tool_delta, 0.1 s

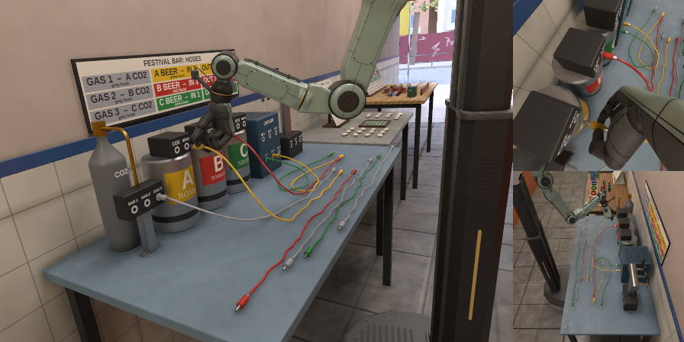R -198 252 1037, -63 71 -32, 38 64 67, 2, tips 22 41 128, 24 69 129, 8 54 75, -14 52 67. Base. Camera 1309, -3 31 95, 100 9 0

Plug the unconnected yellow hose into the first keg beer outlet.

R508502505500500500498t502508497i501492496m500500500r500500500 B500500500
